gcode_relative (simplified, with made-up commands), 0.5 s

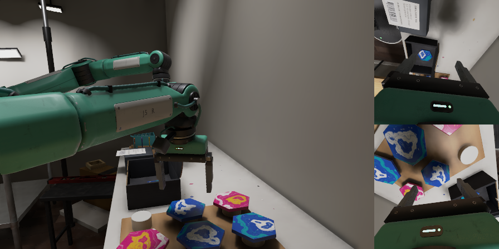R 706 -203 104, 7 14 -99, -90 44 0, 104. L 715 178 227, 0 -21 -98, 100 -2 0, 104. Base. Camera 593 -729 345, 22 96 -17, 97 -23 -3

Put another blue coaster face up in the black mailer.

T1 G91 G1 X-0.2 Y-0.7 Z-49.7 A-0.5 B0.1 C0.1 S103.7
